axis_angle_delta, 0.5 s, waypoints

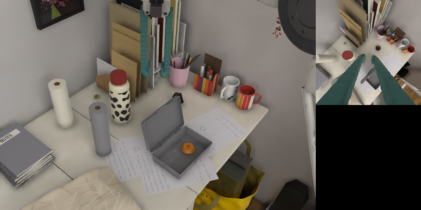R 961 199 260, 18 -5 -98, -30 -95 -1, 35. Camera 57 437 946, 71 -20 -68, -25 -97 3

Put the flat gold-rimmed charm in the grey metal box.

position: 12.2 11.5 -2.8; rotation: 0.06 -0.13 -0.99 10.4
